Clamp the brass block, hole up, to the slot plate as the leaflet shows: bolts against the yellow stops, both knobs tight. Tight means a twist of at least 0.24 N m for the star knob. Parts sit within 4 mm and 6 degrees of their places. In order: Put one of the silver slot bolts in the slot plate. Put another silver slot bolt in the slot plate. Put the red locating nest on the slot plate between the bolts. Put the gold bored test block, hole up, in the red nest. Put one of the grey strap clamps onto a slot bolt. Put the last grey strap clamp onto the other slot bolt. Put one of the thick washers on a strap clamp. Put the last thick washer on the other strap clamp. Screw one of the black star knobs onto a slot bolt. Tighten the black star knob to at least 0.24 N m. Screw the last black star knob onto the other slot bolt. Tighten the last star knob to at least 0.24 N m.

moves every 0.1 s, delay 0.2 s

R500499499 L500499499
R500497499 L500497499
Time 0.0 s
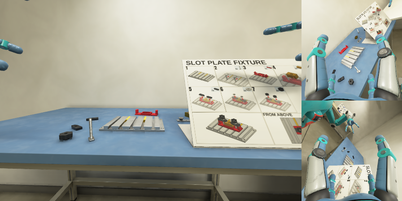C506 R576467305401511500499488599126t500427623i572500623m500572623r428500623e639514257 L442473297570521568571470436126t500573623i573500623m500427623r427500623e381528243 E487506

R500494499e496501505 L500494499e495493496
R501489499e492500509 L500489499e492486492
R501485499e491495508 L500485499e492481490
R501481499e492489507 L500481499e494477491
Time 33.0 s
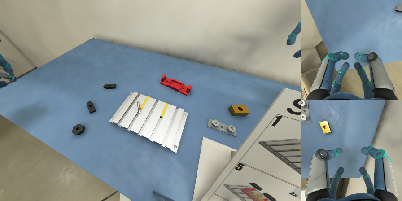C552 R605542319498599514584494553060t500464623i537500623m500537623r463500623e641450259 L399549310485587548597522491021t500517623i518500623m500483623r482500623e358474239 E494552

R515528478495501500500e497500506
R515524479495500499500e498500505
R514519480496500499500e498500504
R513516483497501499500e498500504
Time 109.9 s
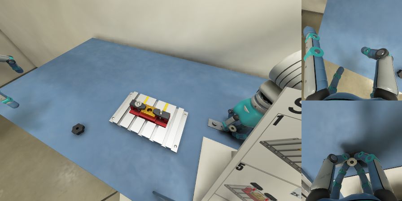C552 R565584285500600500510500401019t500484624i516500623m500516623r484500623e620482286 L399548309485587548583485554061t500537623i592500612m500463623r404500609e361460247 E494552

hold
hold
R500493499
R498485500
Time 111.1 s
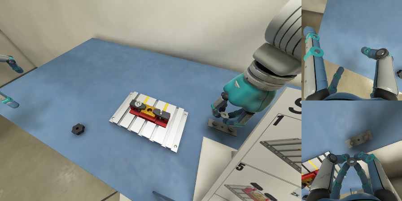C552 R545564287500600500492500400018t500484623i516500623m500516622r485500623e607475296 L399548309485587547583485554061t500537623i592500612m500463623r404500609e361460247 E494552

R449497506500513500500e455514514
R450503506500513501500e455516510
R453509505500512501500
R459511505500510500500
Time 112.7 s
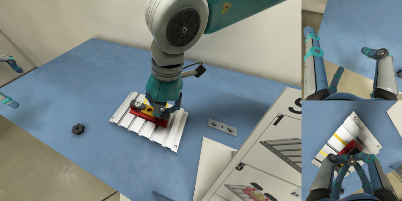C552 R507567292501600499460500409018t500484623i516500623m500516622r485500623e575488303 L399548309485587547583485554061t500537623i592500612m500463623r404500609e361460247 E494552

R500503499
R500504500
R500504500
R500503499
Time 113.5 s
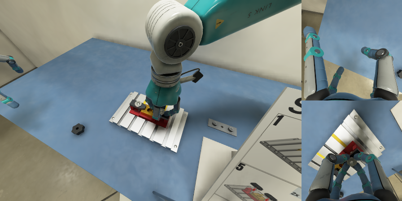C552 R507571292501600500460500408018t500485622i516500623m500516623r485500623e574490302 L399548309485587548583485554061t500537623i592500612m500463623r404500609e361460247 E494552

Rm499495498
Rm499495498
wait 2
Rt500502499i496500498m499497499r503500499
Rt500501500i499500500m500499500r501500500
Rt500499500i501500500m500501500r499500500
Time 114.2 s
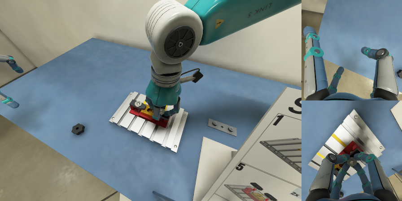C552 R507570292501600500460500409018t500485622i516500623m500516623r485500623e574490302 L399548309485587547583485554061t500537623i592500612m500463623r404500609e361460247 E494552

Rt500497500i503500500m500503500r497500500
Rt500496500i504500500m500504500r496500500
hold
Rt500499500m500502500r496500500
Ri502500500
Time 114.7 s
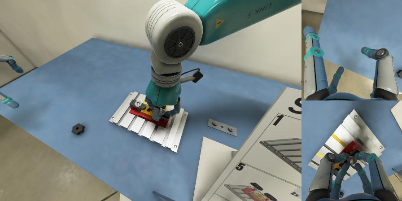C552 R507571292501600499460500409026t500481623i519500623m500520623r482500622e574490302 L399548309485587547583485554061t500537623i592500612m500463623r404500609e361460247 E494552

Ri502500500
hold
hold
R500491499i500500501
R500483499r500500501
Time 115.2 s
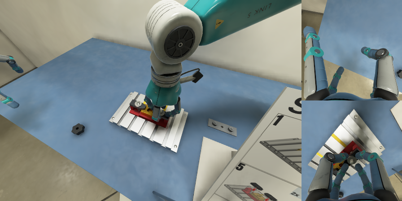C552 R507571292501600499460500409026t500481623i521500623m500520623r480500622e574490302 L399548309485587547583485554061t500537623i592500612m500463623r404500609e361460247 E494552

R501473499504500503500t500499500m500501500r499500501
R501468499507500507500t500498500i501500500
R501469499510500509500r499500500
R501475498511500510500
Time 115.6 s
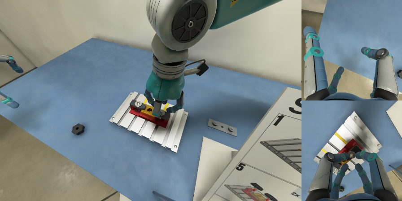C552 R507561292496600505460502409028t500480623i521500623m500521623r479500623e578485303 L399548309485587547583485554061t500537623i592500612m500463623r404500609e361460247 E494552

R501482498509500508500t500499501
R501488499506500506500
R500494499
hold
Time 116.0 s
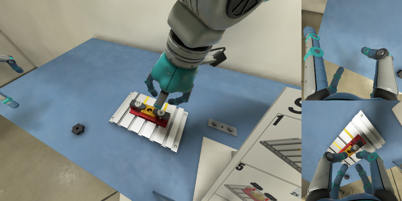C552 R507553292484597517459509409030t500478623i522500623m500521623r479500623e584482303 L399548309485587548583485554061t500537623i592500612m500463623r404500609e361460247 E494552

hold
hold
R500498499 L500498499
R500494499e506513494 L501494499e496507492
R500486499e511524486 L501485499e493511485
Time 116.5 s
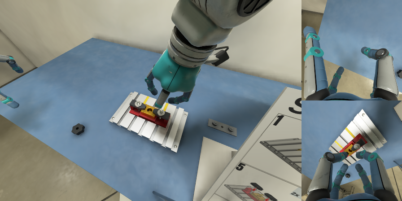C552 R507552292483597518459509409030t500478623i522500623m500521623r479500623e584482303 L399548309485587547583485554061t500537623i592500612m500463623r404500609e361460247 E494552

R501479499e511522482 L500478499e493507483
R501474499e507515482 L499474499e495502484
R501474499e504510483 L500474499e496501486
R500478499e502508484 L500478499e498502487
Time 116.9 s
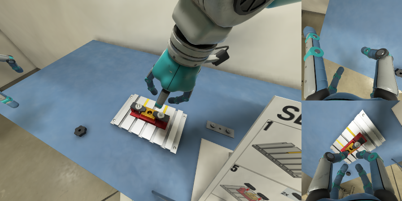C552 R507552292483597518458509409030t500478623i522500623m500521623r479500623e588496297 L399547309485587547583485554061t500537623i592500612m500463623r404500609e358469241 E494552

R500486499e500509484 L500485500e500506489
R500494499e499512486 L500493500e501511491
Re499509492 Le501509495
L500499499
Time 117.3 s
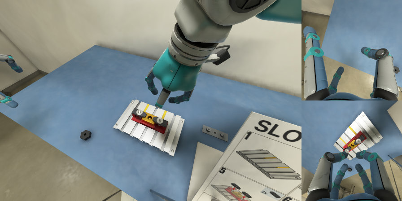C552 R507553292483597518458509410030t500478623i522500623m500521623r479500623e588508290 L399548309485587547583485554061t500537623i592500612m500463623r404500609e357479236 E494552

hold
hold
R507498502501501500500t500495500i505500500m500506500r494500500
R515498506503502499500t500492500i508500500m500508500r492500500
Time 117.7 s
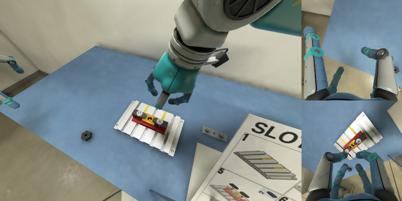C552 R507553292483597518458509410030t500478623i522500623m500521623r479500623e588509290 L399548309485587548583485554061t500537623i592500612m500463623r404500609e357480235 E494552

R527499512505504499500
R537499517507505499500
R544499519508506500500
R547499519508507500500m500501500
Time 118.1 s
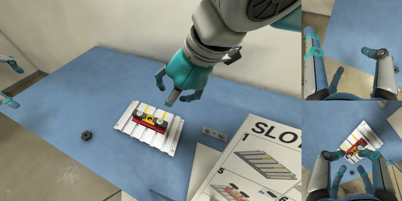C552 R518553298485596525454516413045t500470624i529500623m500528623r471500623e598507287 L399548309485587548583485554061t500537623i592500612m500463623r404500609e358480235 E494552

R549500519508508499500
R550501518508508499500e541483480
R550502516507508499500
R551503514507508499500
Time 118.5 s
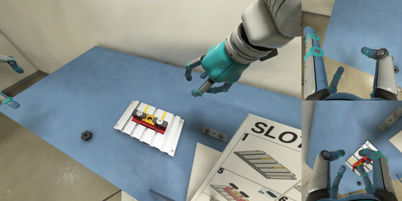C552 R538553306489592537444526421046t500470624i530500623m500529623r471500623e617502279 L399548309485587548583485554061t500537623i592500612m500463623r404500609e357480235 E494552

R551504511507508499500
R552505509506509498500e530481473
R553507506505510498500e527480473
R552509502504510498500e524481473
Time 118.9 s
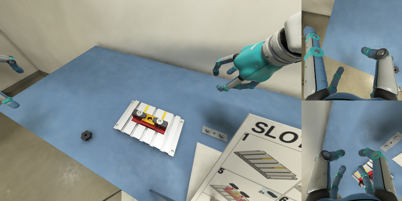C552 R560555312496588547436534431046t500470624i530500623m500529623r471500623e632494268 L399548309485587548583485554061t500537623i592500612m500463623r404500609e357480235 E494552

R551512496502510497500
R550514490500510497500
R547516484497510499500
R544518479495510501500
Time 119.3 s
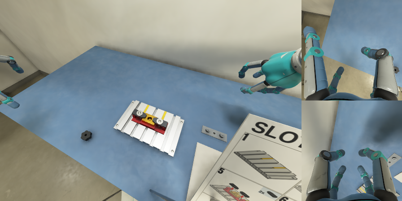C552 R583561311507587549428538442046t500470624i530500623m500529623r471500623e641487256 L399548309485587548583485554061t500537623i592500612m500463623r404500609e357480235 E494552

R541520475492509502500
R538521471489509503500e509480485
R534521468488508504500
R532522466487508505500
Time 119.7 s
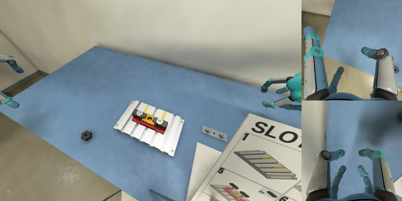C552 R601570301510592538419530449046t500470624i530500623m500529623r471500623e645479247 L399548309485587548583485554061t500537623i592500612m500463623r404500609e357480235 E494552

R530522464485508506500
R528522464485508506500
R524520466485507505500
R519517470487506505500
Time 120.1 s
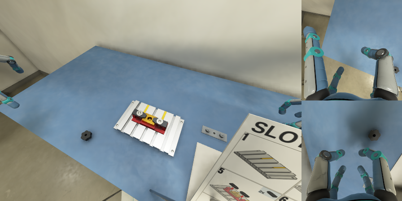C552 R613580285506598517412513455046t500470624i530500623m500529623r471500623e647474243 L399548309485587548583485554061t500537623i592500612m500463623r404500609e357480235 E494552

R514512478490504504500
R510509484493503502500
R504504492496502501500
hold
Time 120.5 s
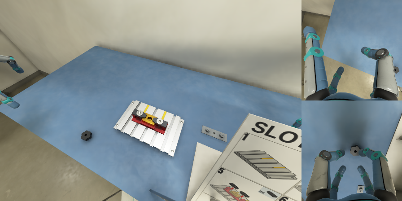C552 R620587275501600501409501460046t500470624i530500623m500529623r471500623e648474242 L399548309485587548583485554061t500537623i592500612m500463623r404500609e357480235 E494552

hold
hold
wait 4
R498505499t500501500i499500500m500499500r501500500
R497512499
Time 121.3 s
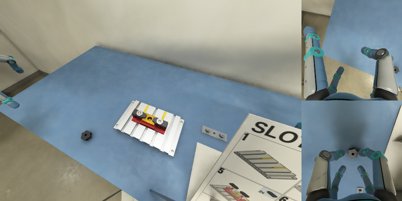C552 R620587274500600499408500460046t500470624i530500623m500529623r471500623e648474242 L399548309485587548583485554061t500537623i592500612m500463623r404500609e357480235 E494552

R497520499e497517504
R497523499501501500500e496520504
R497520499
R499515499
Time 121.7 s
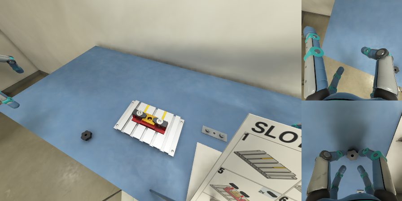C552 R619594274500600499408500460044t500471623i529500623m500529623r471500623e646481243 L399548309485587548583485554061t500537623i592500612m500463623r404500609e357480235 E494552

R500508500
hold
R500499499
Rt500505500i495500500m500496500r504500500
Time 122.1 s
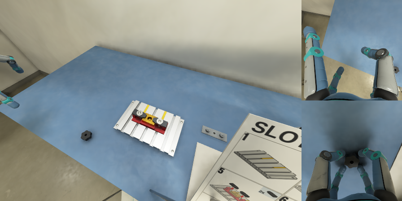C552 R618599274500600500408500461044t500471623i529500623m500529623r471500623e645485243 L399548309485587548583485554061t500537623i592500612m500463623r404500609e357480235 E494552

Rt500509500i491500500m500491500r509500500
R500499500t500505498i493500498m500493498r507500498
Rt500503500i497500500m500498500r503500500
Rt500503500i497500500m500499500r503500500
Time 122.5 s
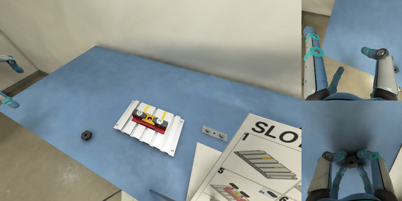C552 R618599273500600500408500461032t500478623i523500623m500523623r477500623e646485243 L399548309485587548583485554061t500537623i592500612m500463623r404500609e357480235 E494552

Rt500507498i490500497m500491497r509500497
Rt500513494i482500491m500482492r518500492
Rt500516492i477500488m500477488r522500488
Rt500514493m500478489
Ri479500489
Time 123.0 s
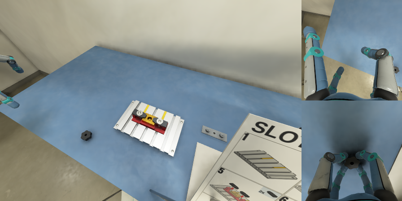C552 R618599273500600500408500461028t500480622i521500622m500522622r480500622e645485243 L399548309485587548583485554061t500537623i592500612m500463623r404500609e357480235 E494552

hold
Rr520500490
hold
R500498500
R500491500500499500500
R498485501500496500500
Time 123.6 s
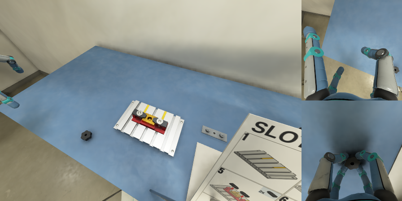C552 R618599273500600500408500461027t500481622i520500622m500522622r480500622e646485243 L399548309485587548583485554061t500537623i592500612m500463623r404500609e357480235 E494552

R492483505500486500500
R485485509500474500500
R482488513499467500500
R481491514499464500500e495501516
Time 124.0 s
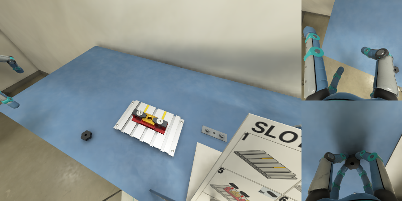C552 R615593276500600500418500443027t500481622i520500622m500522622r480500622e646481245 L399548309485587548583485554061t500537623i592500612m500463623r404500609e357480235 E494552

R479492514500463500500e494501518
R479491513500464500500
R480491512500464500500
R480492512500464500500
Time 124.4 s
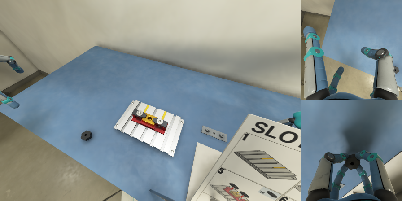C552 R606590282500600500459500409027t500481622i520500622m500522622r480500622e644481251 L399548309485587548583485554061t500537623i592500612m500463623r404500609e357480235 E494552

R479493512500464500500
R478492512499464500500
R478492511499463500500e491501519
R478493510500463500500i479501489r520501490e490500520
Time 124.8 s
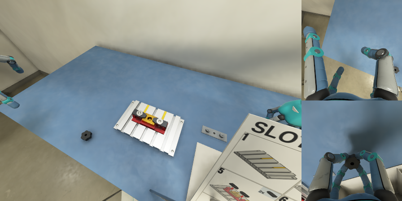C552 R597587287500600500511500401027t500481622i520500622m500522622r480500622e641482258 L399548309485587548583485554061t500537623i592500612m500463623r404500609e357480235 E494552

R478494509500463500500i479501489r520501490
R478493509500464500500i479501489r520501490
R477493508500464500500i479502489r520502490
R477494507500464500500i479502489r520502490
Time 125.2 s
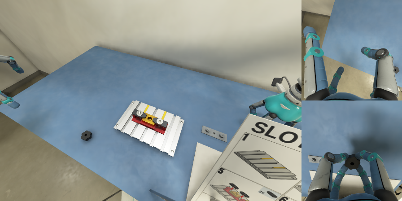C552 R588585291500600500561500421027t500481622i520500622m500522622r480500622e637482266 L399548309485587548583485554061t500537623i592500612m500463623r404500609e357480235 E494552

R476495507500463500500i479502489m500477488r520502490
R477494506500463500500i479502489r520502490e485499521
R477494505499464500500i479502489r520502490
R476494505499464500500i479502489r520502490
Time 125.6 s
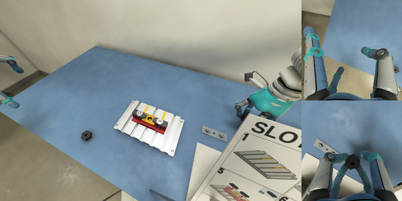C552 R578582295500600500594500465027t500481622i520500622m500521622r480500622e631483274 L399548309485587548583485554061t500537623i592500612m500463623r404500609e357480235 E494552

R476495505500464500500i479502489r520502490
R476495504500463500500i479502489r520502490
R475495504500463500500i479502489r520502490
R475496503500463500500i479502489r520502490e479497520
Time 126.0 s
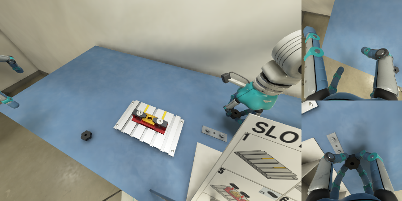C552 R568580297500600500598500518027t500481622i520500622m500521622r480500622e624483282 L399548309485587548583485554061t500537623i592500612m500463623r404500609e357480235 E494552

R475496503500464500500i479502489r520502490
R474496502500464501500i479502489r520502490
R474496501499464500500i479502489r520502490
R474496501500463500500i479502489r520502490
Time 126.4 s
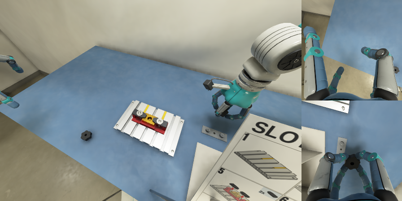C552 R557579298500600500575500566027t500481622i520500622m500521622r480500622e616482289 L399548309485587548583485554061t500537623i592500612m500463623r404500609e357480235 E494552

R474496500500463500500i479502489r520502490
R473496500500464500500i479502489r520503490
R473497499500464500500i479503489r520503490e472495515
R473497498500464501500i479503489r520503490e470494514
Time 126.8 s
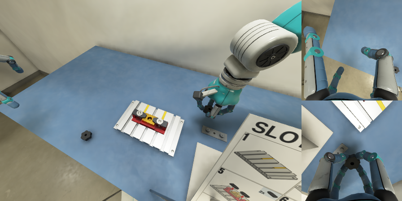C552 R546578298500600500530500596027t500481622i520500622m500521622r480500622e605481296 L399548309485587548583485554061t500537623i592500612m500463623r404500609e357480235 E494552

R473497497499463500500i479503489r520503490
R473497497500464500500i479503489r520503490
R472497496500464500500i479503489r520503490
R472498496500464500500i479503489r520503490
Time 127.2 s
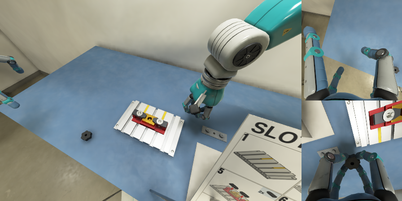C552 R534578298500600499476501597027t500481622i520500622m500521622r480500622e592479302 L399548309485587548583485554061t500537623i592500612m500463623r404500609e358480235 E494552

R471498495500463500500i479503489r520503490
R471498494500463500500i479503489r520503490
R471498494500463500500i479503489r520503490
R471499494500464501500i479503489r520503490
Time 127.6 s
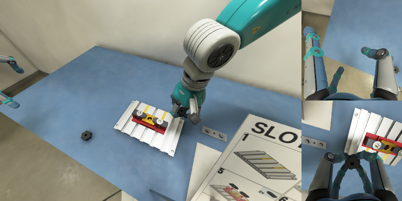C552 R522577296501600499429501570027t500481622i520500622m500521622r480500622e578477305 L399548309485587548583485554061t500537623i592500612m500463623r404500609e358480235 E494552

R472499493500466501500i479503489r520503490
R474498493500468500500i479503489r520503490
R481498495500476500500i479503489r520503490
R488499497500484500500i479503489r520503490
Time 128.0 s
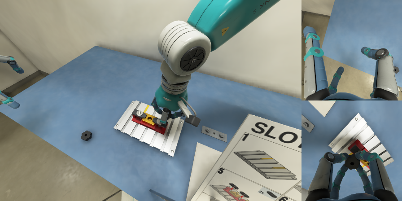C552 R510577293500600499404500527027t500481622i520500622m500521622r480500622e565477305 L399548309485587548583485554061t500537623i592500612m500463623r404500609e358480235 E494552

R495499498i479503489r520503490
R499499499500498500500i479503489r520503490
Ri479503489r520504490
Ri479504489r520504490
